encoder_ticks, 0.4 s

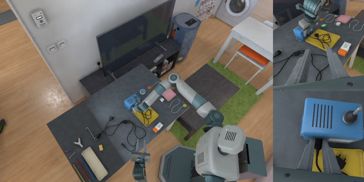R joints 89 45 -110 101 -125 76 105, 693 -356 791, 38 -31 -87, -63 -78 1, 18. L joints 43 26 -25 120 -96 80 -18, 549 11 1001, 12 -87 -47, -99 -14 1, 40. Torso joints 637. Camera 549 361 2287, 10 -51 -85, -97 -24 4
3064,2563,796,3203,623,2911,3243,18,2532,2341,1769,3416,957,2962,1847,40,637

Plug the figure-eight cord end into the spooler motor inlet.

3064,2562,796,3202,624,2911,3242,40,2532,2341,1768,3415,956,2962,1846,40,637
